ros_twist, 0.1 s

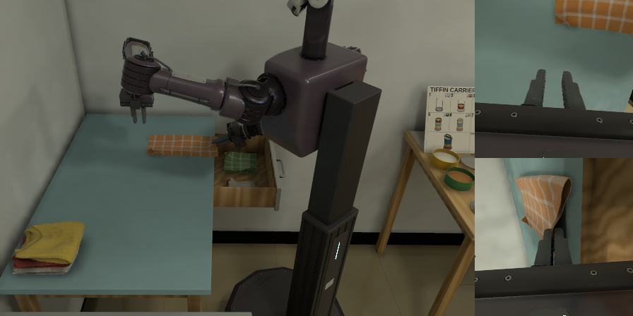R 495 -2 881, 58 70 -42, -27 -32 -91, 2. L 557 308 1072, 11 -9 -99, -64 -77 -1, 22. Base. Camera -685 975 1868, 60 -56 -57, -66 -75 4

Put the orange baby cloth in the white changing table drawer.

right_twist: {linear: {x: 0.004, y: 0.011, z: 0.095}, angular: {x: -0.30, y: 0.21, z: -0.01}}
right_gripper: {position: 0.000}
left_twist: {linear: {x: -0.001, y: 0.003, z: 0.000}, angular: {x: 0.00, y: 0.00, z: 0.00}}
left_gripper: {position: 0.022}
cmd_vel: {linear: {x: 0.000, y: 0.000}, angular: {z: 0.00}}
